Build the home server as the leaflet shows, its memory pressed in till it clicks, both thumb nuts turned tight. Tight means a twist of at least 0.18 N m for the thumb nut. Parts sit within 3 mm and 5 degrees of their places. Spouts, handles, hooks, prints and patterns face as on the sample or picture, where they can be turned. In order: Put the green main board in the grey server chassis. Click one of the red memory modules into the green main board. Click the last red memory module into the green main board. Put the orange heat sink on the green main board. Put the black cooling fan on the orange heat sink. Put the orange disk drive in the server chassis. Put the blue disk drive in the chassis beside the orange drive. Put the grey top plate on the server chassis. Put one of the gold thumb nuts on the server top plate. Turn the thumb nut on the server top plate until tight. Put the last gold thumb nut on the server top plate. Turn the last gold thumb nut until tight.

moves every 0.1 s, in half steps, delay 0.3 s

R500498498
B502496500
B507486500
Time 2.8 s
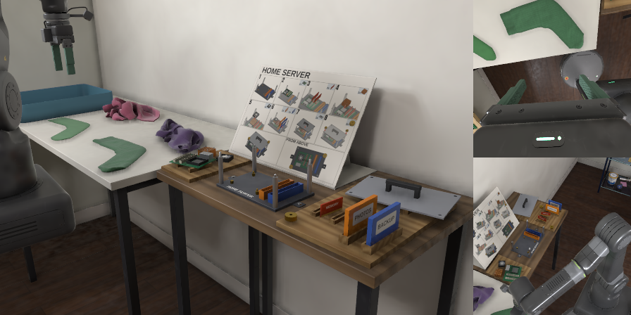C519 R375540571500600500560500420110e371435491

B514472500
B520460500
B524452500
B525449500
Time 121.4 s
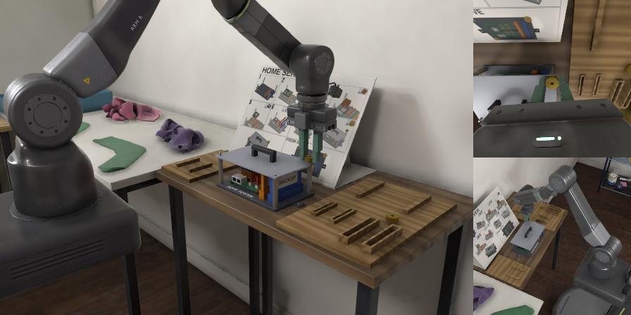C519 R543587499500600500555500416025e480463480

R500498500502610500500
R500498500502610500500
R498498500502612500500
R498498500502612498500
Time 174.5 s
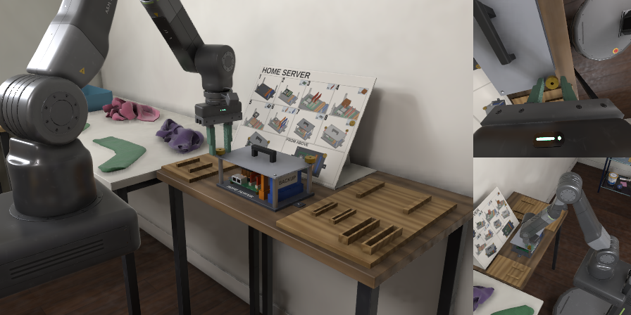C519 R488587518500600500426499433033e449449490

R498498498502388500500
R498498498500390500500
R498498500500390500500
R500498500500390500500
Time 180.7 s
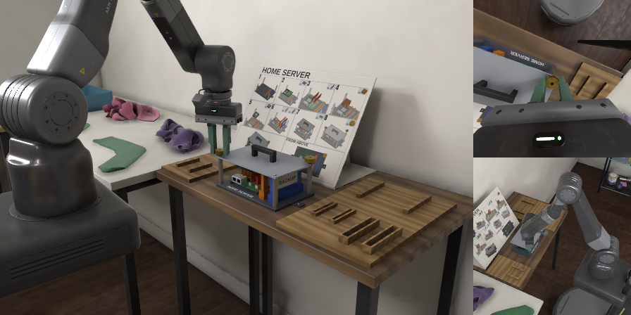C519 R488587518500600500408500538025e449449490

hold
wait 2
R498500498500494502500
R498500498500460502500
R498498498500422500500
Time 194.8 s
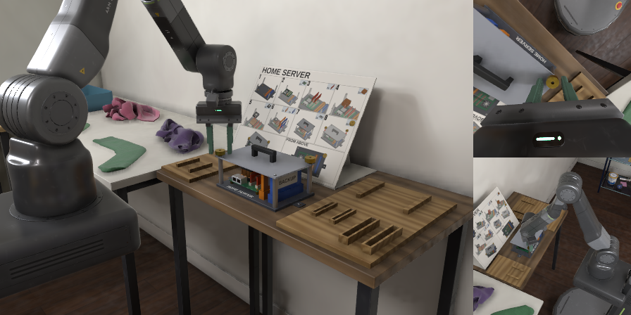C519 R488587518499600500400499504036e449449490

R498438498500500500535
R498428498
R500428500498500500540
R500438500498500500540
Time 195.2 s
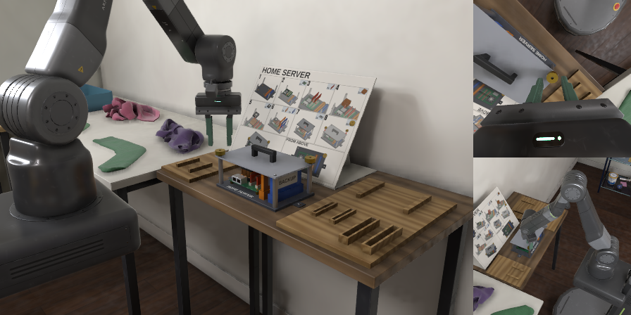C519 R488578518499600500400499504036e445445483

R498452498500500500540
R498468498500500500540
R500482498500500500534
R500492500
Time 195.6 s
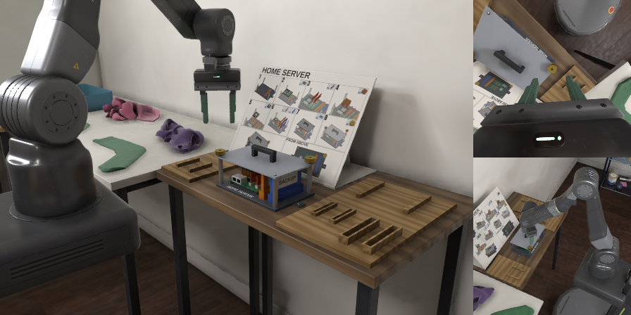C519 R488564518500600500400500504076e439440476

hold
hold
hold
hold
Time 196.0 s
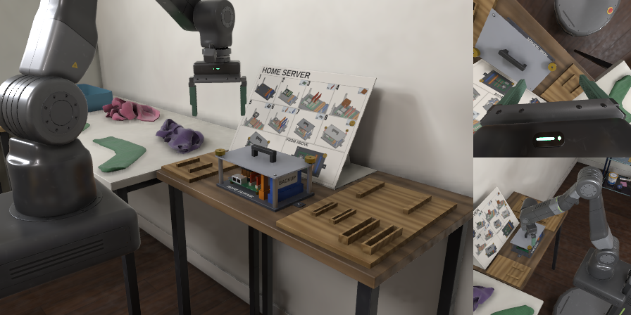C519 R488562518500600500400500504110e438439474

hold
hold
hold
hold
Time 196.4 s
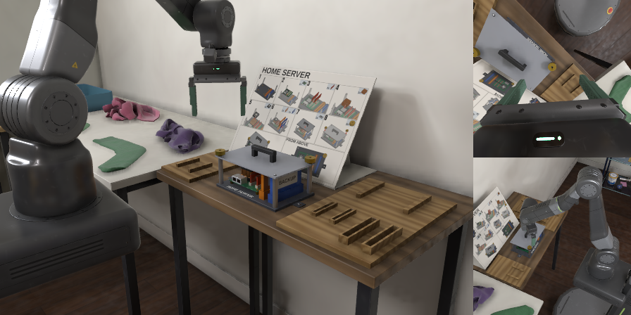C519 R488562518500600500400500504110e438439474

hold
hold
hold
hold
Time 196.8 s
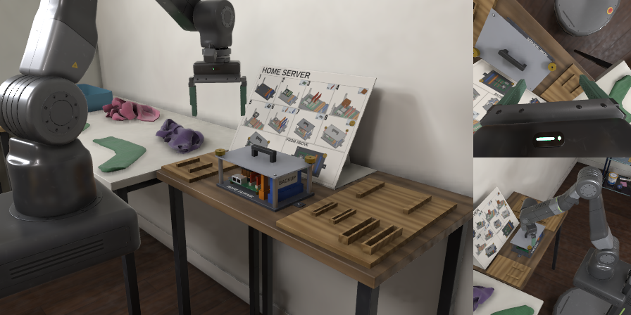C519 R488562518500600500400500504110e438439474

done
